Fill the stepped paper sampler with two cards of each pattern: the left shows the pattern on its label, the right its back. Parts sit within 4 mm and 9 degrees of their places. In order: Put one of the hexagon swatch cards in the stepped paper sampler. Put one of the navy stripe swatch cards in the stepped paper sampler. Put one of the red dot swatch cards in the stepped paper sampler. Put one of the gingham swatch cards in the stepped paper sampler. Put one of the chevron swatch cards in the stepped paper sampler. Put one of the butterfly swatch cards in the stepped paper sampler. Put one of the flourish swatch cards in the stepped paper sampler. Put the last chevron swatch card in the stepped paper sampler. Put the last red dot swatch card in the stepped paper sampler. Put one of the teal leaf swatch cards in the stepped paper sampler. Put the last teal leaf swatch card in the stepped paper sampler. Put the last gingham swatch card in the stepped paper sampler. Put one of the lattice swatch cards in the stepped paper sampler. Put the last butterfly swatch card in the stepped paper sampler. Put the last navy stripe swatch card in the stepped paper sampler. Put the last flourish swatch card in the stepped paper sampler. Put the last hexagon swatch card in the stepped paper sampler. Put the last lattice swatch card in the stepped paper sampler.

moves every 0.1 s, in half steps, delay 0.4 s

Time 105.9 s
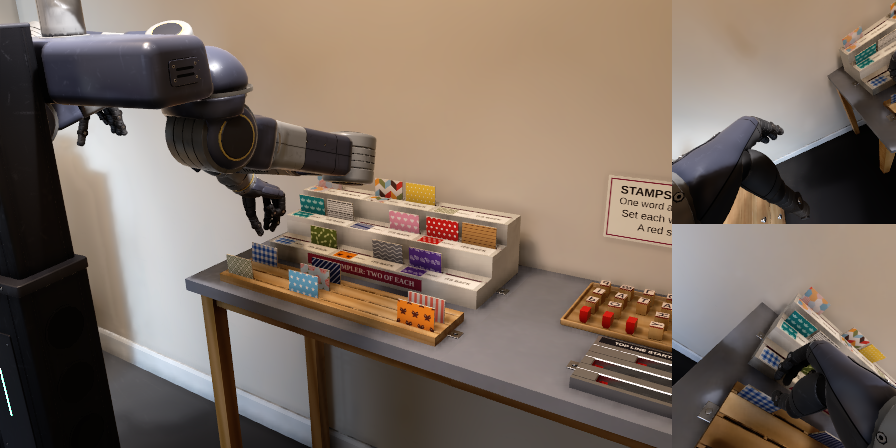C519 R453627591505600506559492580014t515532625i524561625m506561625r490540566l478539559e503572527 L366572606500600500452500412096t515512623i521394624m504394625r487393622l472396602e421525564

hold
R500512497
R500524497
R502526499
R502520499
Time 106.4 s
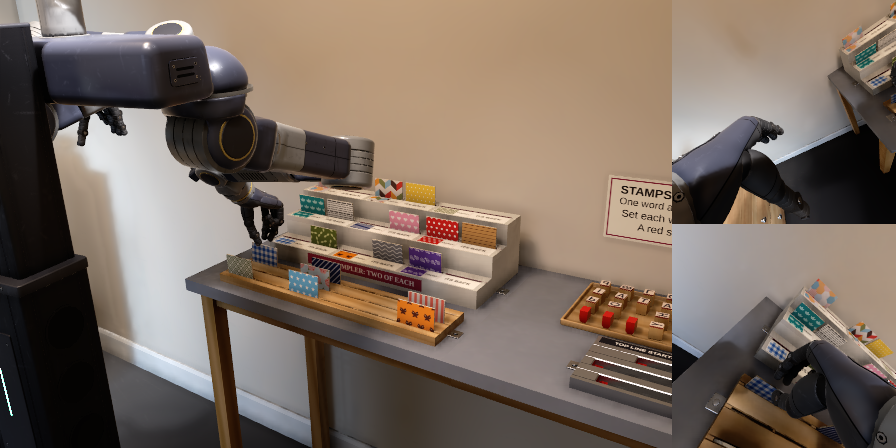C519 R452631591504600505560493580014t515532625i524561625m506561625r490540566l478539559e502574526 L366572606500600500452500412096t515512623i521394624m504394625r487393622l472396602e421525564

R499510498
hold
hold
Rt500505500i499496500m500496500
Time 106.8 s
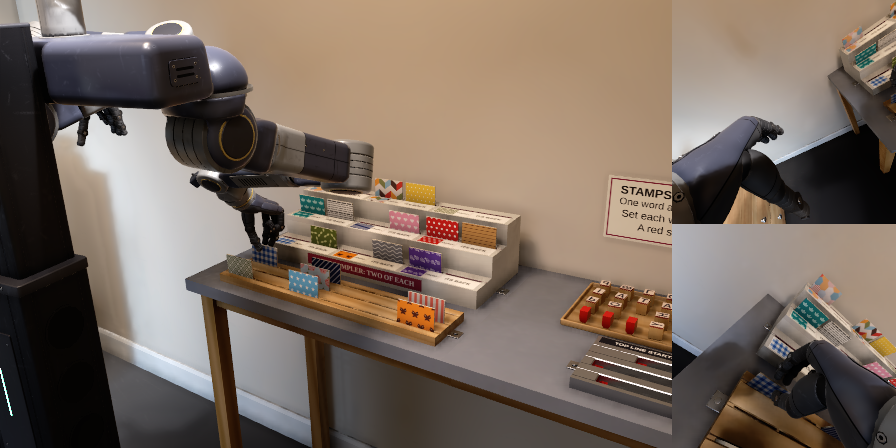C519 R453635591504600505560494580014t515532625i524561625m506561625r490540566l478539559e501576526 L366572606500600500452500412096t515512623i521394624m504394625r487393622l472396602e421525564

Ri499495500
Rt500505500i500495500m500496500
Rt500505500i500494500m500495500
Rt499505500i500495500
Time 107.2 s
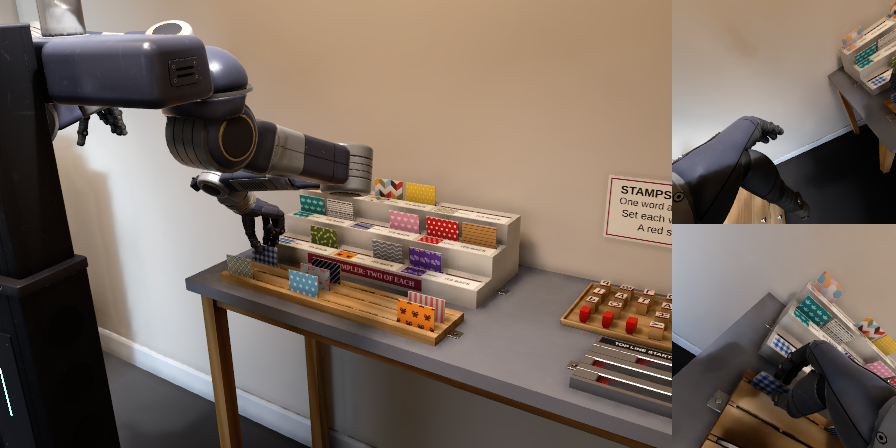C519 R453637591504600505559493580014t515532625i524561625m506561625r490540566l478539559e501577526 L366572606500600500452500412096t515512623i521394624m504394625r487393622l472396602e421525564

Rt499505500i500495500m500495500
Rt500503499i500498499m500500499
Rt501506498i499497498m500499499r500500498l501500499
R500496497i499497498r500500497l501500497
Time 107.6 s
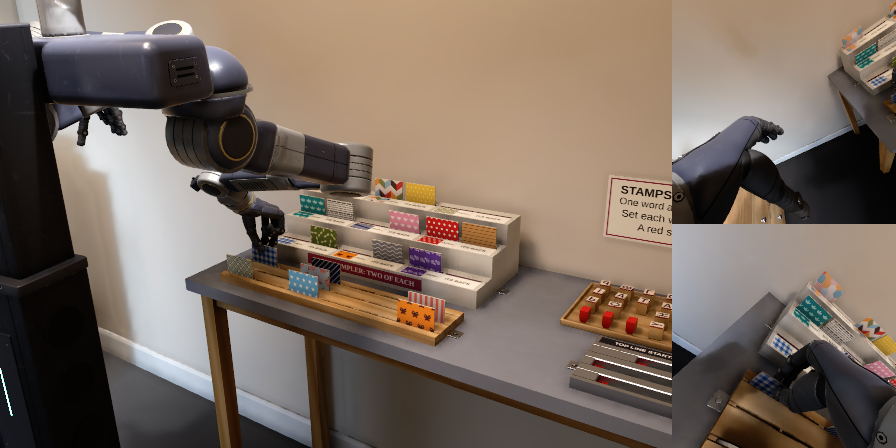C519 R453637591504600505560493580001t515539625i524554626m506555625r490540566l478539559e501577526 L366572606500600500452500412096t515512623i521394624m504394625r487393622l472396602e421525564

R500480497i499499499
R502462503i500500499r500500497e505478506
R514450522501502494500i500500499l500501498e502466516
R529446543499502488500e496460522
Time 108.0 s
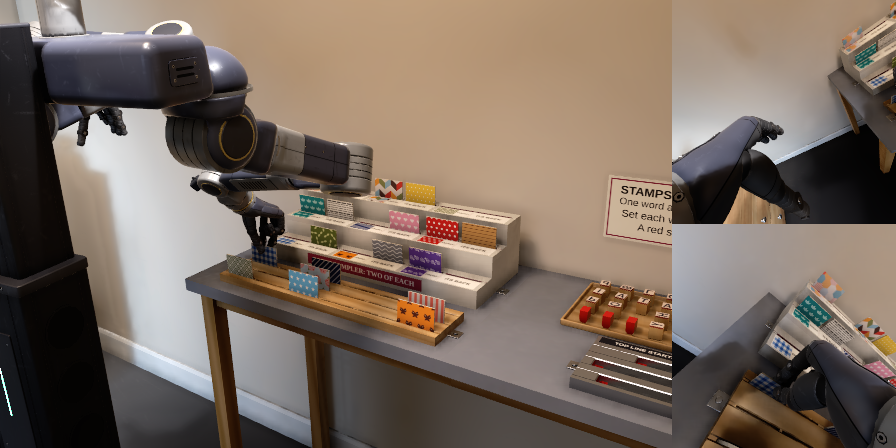C519 R453636591504600505560493580000t515538625i524552626m506554625r490540565l479539559e501577526 L366572606500600500452500412096t515512623i521394624m504394625r487393622l472396602e421525564

R542454561499502486500e492462523
R546464570501502484500e488470521
R546480566502502486500e484476522
R538492556502502486500
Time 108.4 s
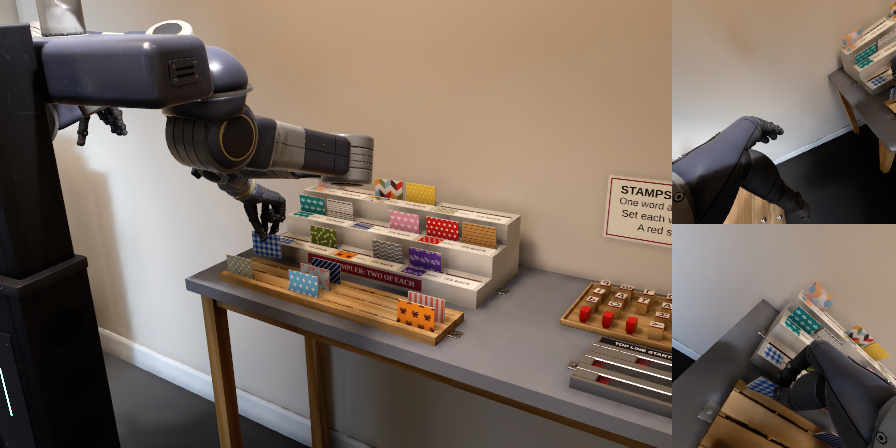C519 R455628594507600505560492579000t515538625i523551626m506554625r491540562l479540556e502573527 L366572606500600500452500412096t515512623i521394624m504394625r487393622l472396602e421525564

R528504539502500489500
R516512523501500492500i500501500m500498499r499501499
R508510507
hold
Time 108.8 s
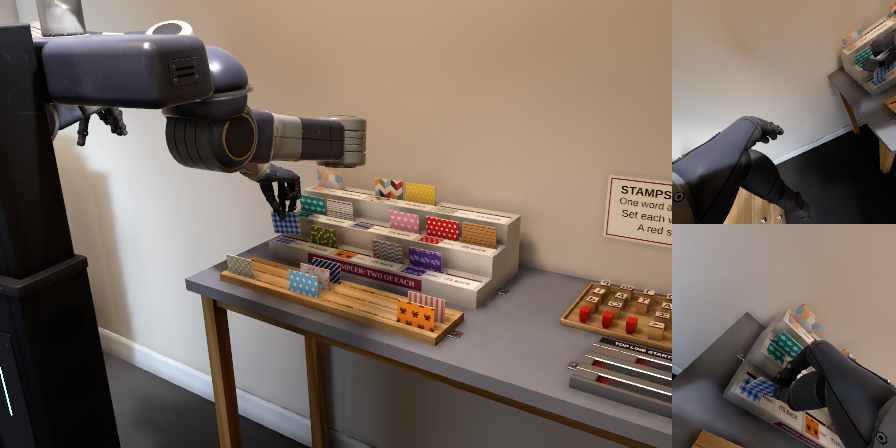C519 R465622609518598505560485579000t515538625i523551626m506554625r491540561l479540555e499566532 L366572606500600500452500412096t515512623i521394624m504394625r487393622l472396602e421525564

R500500497
hold
hold
R499498498
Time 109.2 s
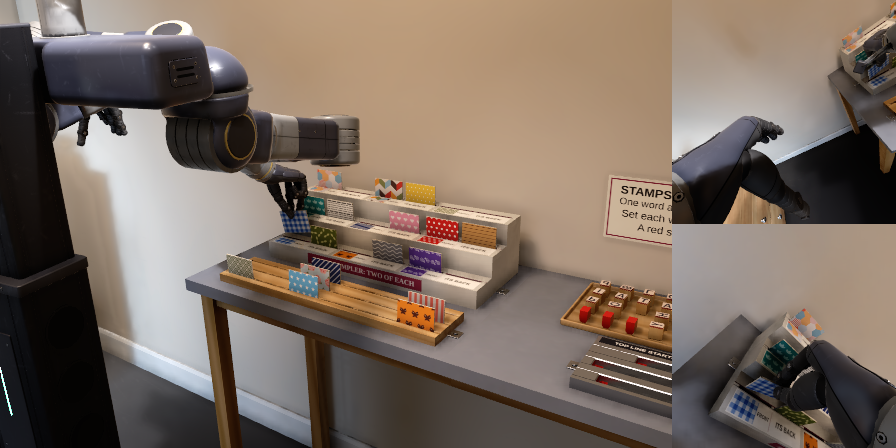C519 R469624613523597505559482578000t515538625i523551626m506554625r490541561l479540555e496566534 L366572606500600500452500412096t515512623i521394624m504394625r487393622l472396602e421525564

R499500498500510500500
R498506501501526502500
R498510501501526502500
R497512500500514500500t503507498i500502500
R496510495
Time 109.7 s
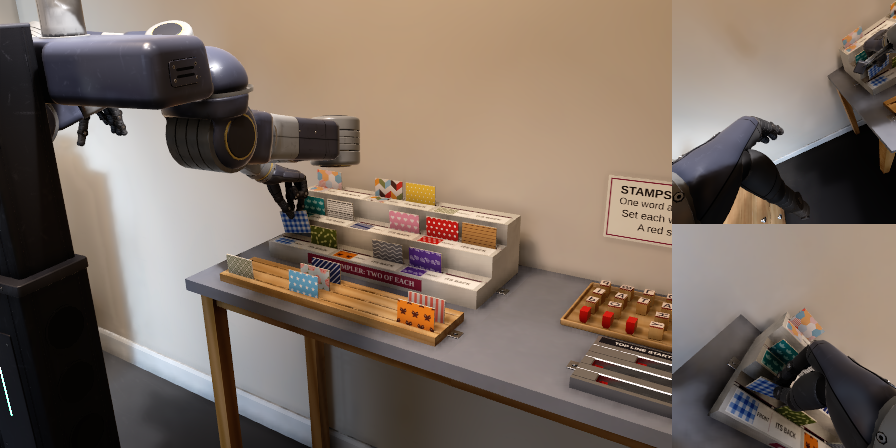C519 R469624613523597505559482578000t515538625i523551626m506554625r490541561l479540555e496566534 L366572606500600500452500412096t515512623i521394624m504394625r487393622l472396602e421525564

R496510491
R495508494501500502500
R494508499502500503500
R498508501505498506500
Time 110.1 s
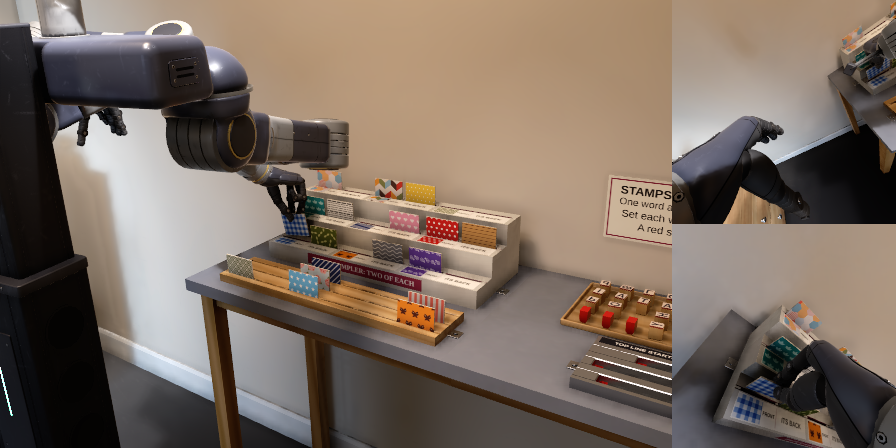C519 R468626614522597502571482568000t515539625i523551626m506554625r490541561l479540555e491568537 L366572606500600500452500412096t515512623i521394624m504394625r487393622l472396602e421525564

R504508499507498510500e518502487
R509508496509500513500
R510508493509500513500
R507508492507498510500
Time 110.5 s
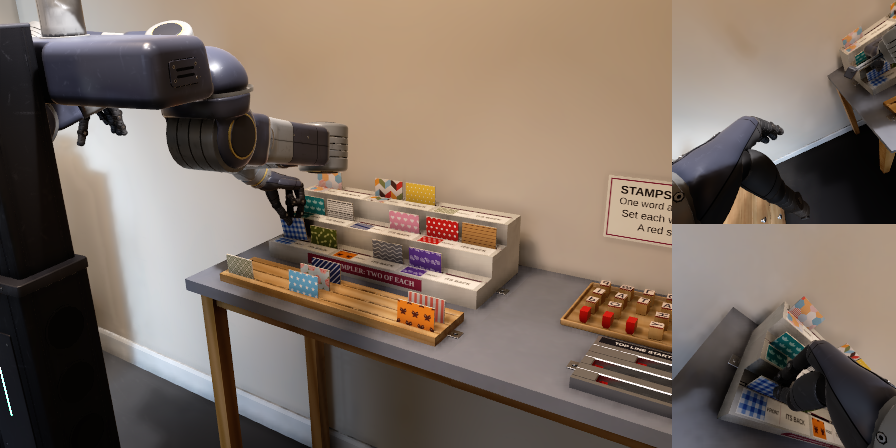C519 R467628613522598503571482568000t515539625i523551626m506554625r490541561l479540555e491569537 L366572606500600500452500412096t515512623i521394624m504394625r487393622l472396602e421525564

hold
hold
hold
R500498497t501503499i500501500m500499499
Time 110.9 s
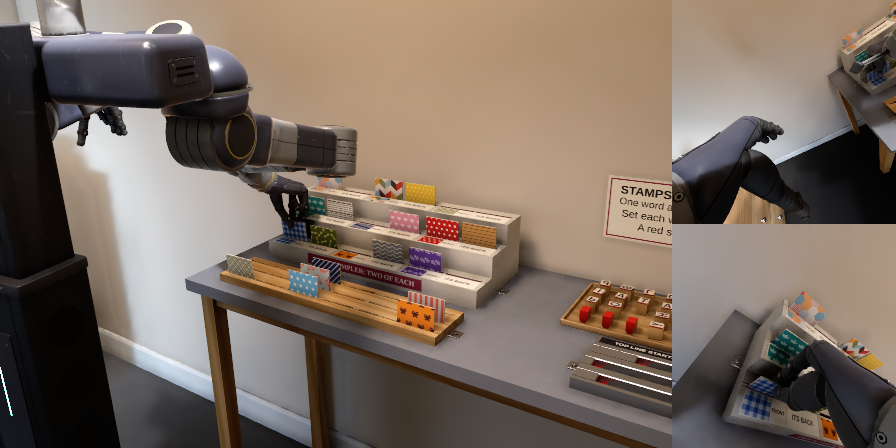C519 R468630613513599509572484568000t515539625i523551626m506555625r490541561l479540555e495571533 L366572606500600500452500412096t515512623i521394624m504394625r487393622l472396602e421525564

R499498496t501500500i500501500m500499500
Rt500499500i500502501m500502500
R496494495t500498500i500504501m500503500
R495474494t500496500i500505501m500505500
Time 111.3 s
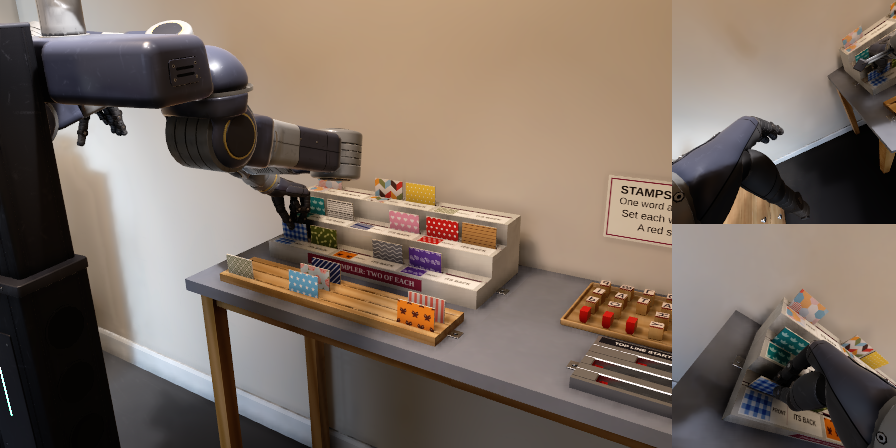C519 R469631613511599510572485568000t515539625i523551626m506555625r490541561l479540555e497572532 L366572606500600500452500412096t515512623i521394624m504394625r487393622l472396602e421525564

R492456486500498500500t500494500i500511501m500507500r500500501l500500501
R475460462500494503500t500496499i500512499m500505500r500500502l500499502e515484494
R455474439498492504500i501509499m500501500r500500503l500499503e517492490
R443490422495490504500i501503497e510504490
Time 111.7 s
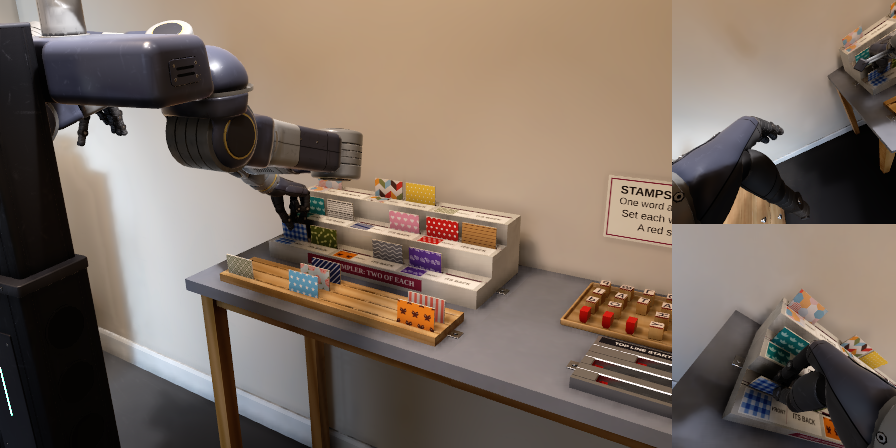C519 R468630612511599510572485568003t515537625i523553626m507557625r490541561l479540555e497572532 L366572606500600500452500412096t515512623i521394624m504394625r487393622l472396602e421525564

R439502416495490504500i501500499r500500502e504512492
R438510414495490504500i501499500r500500502l501500502e498518494
R439514416495490504500e495520496
R445518424495492504500i500499500e489524498
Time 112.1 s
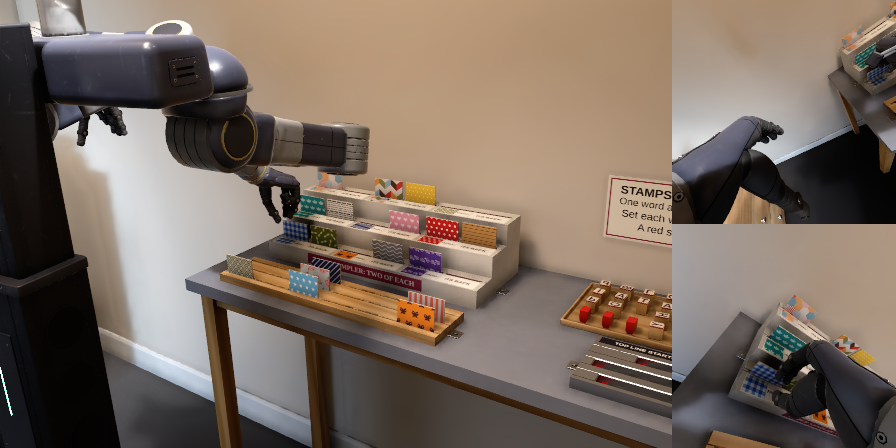C519 R462623603509599510569487571015t515532624i523562626m507562625r490541563l478539557e500569530 L366572606500600500452500412096t515512623i521394624m504394625r487393622l472396602e421525564

R452522434495492504500r500499501e487524499
R463526453497492502500e490518500
R478524469498494501500
R488516484
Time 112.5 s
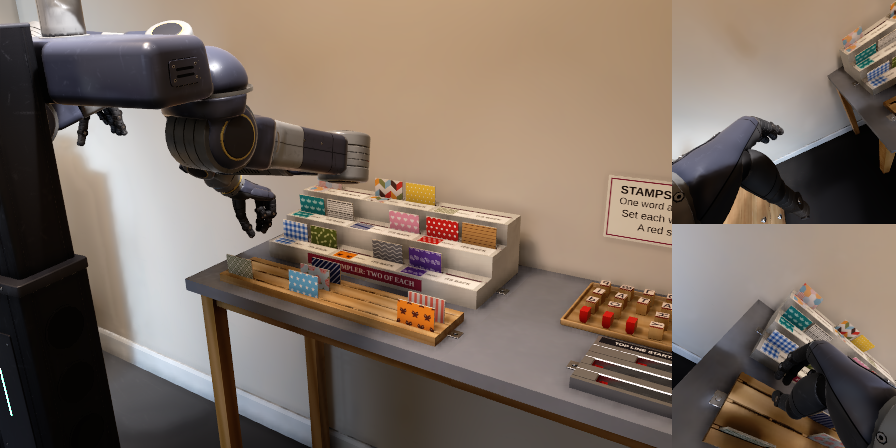C519 R448625585506600507563491577014t515532624i524561625m507561625r490541565l479539559e500572529 L366572606500600500452500412096t515512623i521394624m504394625r487393622l472396602e421525564

R496504495498500501500
R499500498
hold
hold
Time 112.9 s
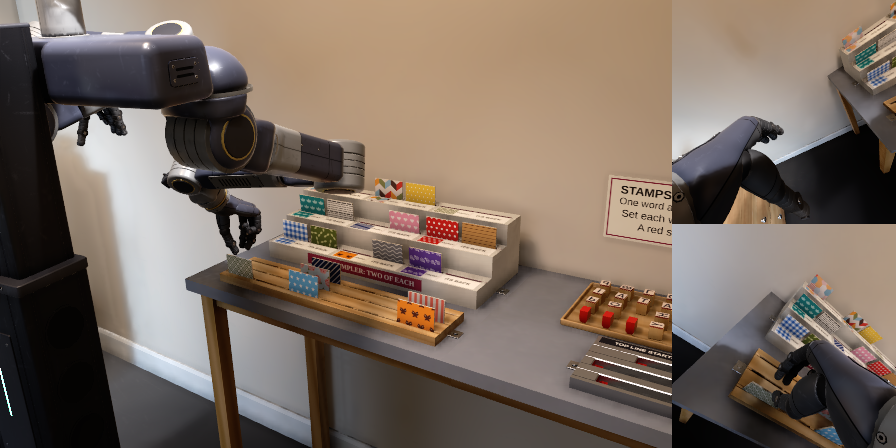C519 R441630575504600506560493580014t515532624i524561625m507561625r490540566l479539560e498576529 L366572606500600500452500412096t515512623i521394624m504394625r487393622l472396602e421525564

R502514499
R502528499
R500528497
R499520498
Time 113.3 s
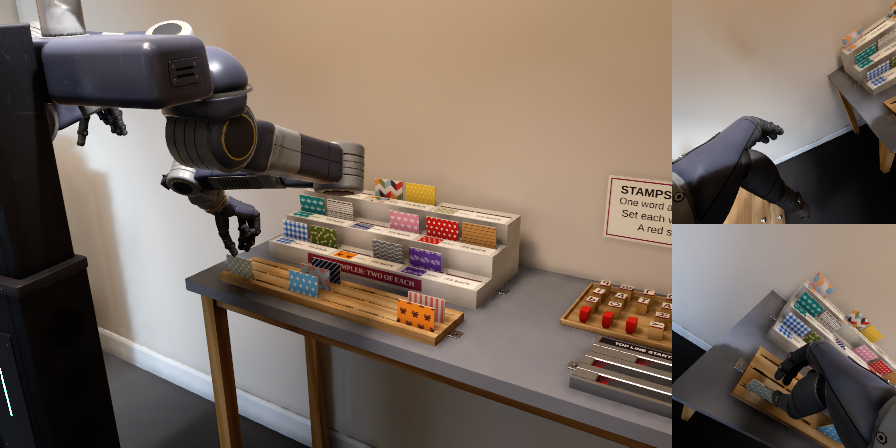C519 R441631575504600505560494580014t515532624i524561625m507561625r490540566l479539560e498577529 L366572606500600500452500412096t515512623i521394624m504394625r487393622l472396602e421525564

R499510498
hold
hold
Rt500504500i500495500m500495500
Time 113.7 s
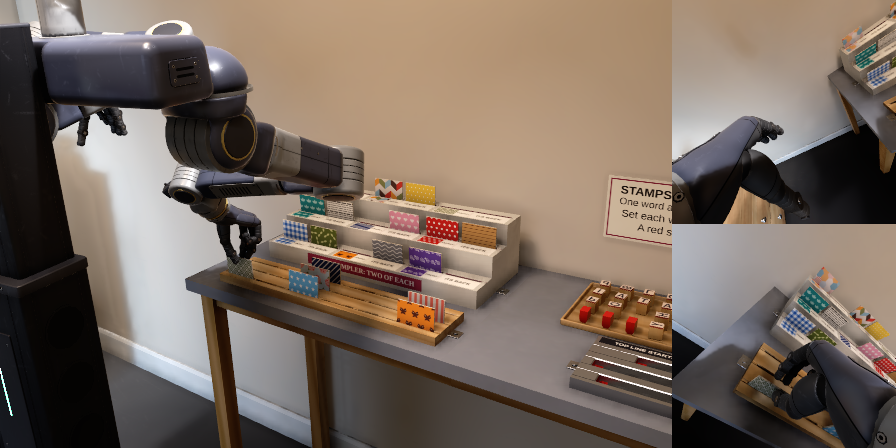C519 R441636575504600505560494580014t515532624i524561625m507561625r490540566l479539560e497579528 L366572606500600500452500412096t515512623i521394624m504394625r487393622l472396602e421525564

hold
Rt500504500i500495500m500495500
Rt500504500i500494500m500495500
Rt500504500i500495500m500495500
